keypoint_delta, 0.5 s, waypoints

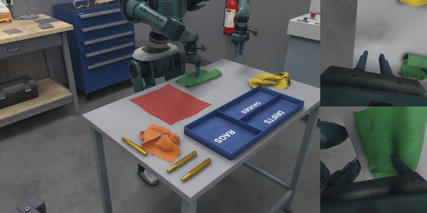R 159 652 1522, 1 100 -1, 67 -1 -74, 94. L 444 573 1623, 1 100 -1, -74 0 -67, 33. Base. Camera 665, -1 49 87, 100 2 0

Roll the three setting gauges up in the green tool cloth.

R497501503495499507503501498 L500500500 B500500500
